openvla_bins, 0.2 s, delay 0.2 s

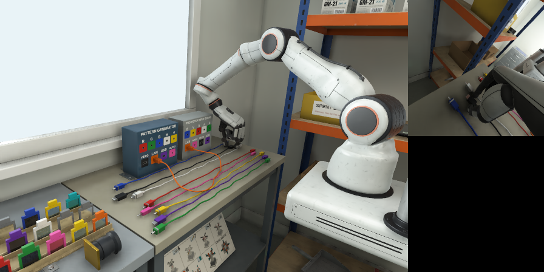R 128 39 1261, -4 93 36, 95 14 -26, 10, tips 22 43 177, 22 88 178, 9 61 105, -14 57 94, -30 55 84. Base. Camera 427, 6 -95 -30

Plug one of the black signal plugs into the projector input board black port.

128 128 128 128 128 128 0 128 135 125 129 122 125 128 128 127 128 128 126 128 129 127 128 128 128
